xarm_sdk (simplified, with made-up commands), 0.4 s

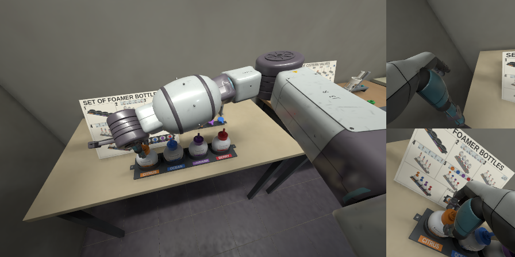R 605 105 123, -1 2 -100, 100 -1 -1, 40, tips 21 27 153, 34 87 154, 9 88 154. L 604 461 401, -1 0 -100, -73 -68 1, 119, tips 21 14 152, 30 -130 154, 6 -130 154. Base. Head -14 44. Camera 215 -20 577, 70 -18 -69, -25 -97 0
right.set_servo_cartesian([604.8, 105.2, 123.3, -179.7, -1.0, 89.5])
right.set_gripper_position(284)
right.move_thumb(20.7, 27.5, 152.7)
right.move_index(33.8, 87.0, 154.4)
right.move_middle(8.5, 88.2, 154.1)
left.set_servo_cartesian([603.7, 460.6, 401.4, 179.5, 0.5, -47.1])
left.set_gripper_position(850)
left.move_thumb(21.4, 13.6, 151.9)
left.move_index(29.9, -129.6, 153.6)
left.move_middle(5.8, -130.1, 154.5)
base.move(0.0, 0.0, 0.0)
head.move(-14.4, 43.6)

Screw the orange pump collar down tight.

right.set_servo_cartesian([606.5, 105.0, 120.7, -179.7, 0.3, 46.6])
right.set_gripper_position(178)
right.move_thumb(24.0, 50.2, 147.0)
right.move_index(32.7, 75.4, 152.4)
right.move_middle(8.4, 78.8, 151.3)
left.set_servo_cartesian([604.2, 460.6, 401.4, 179.5, 0.5, -47.1])
base.move(0.0, 0.1, 0.0)
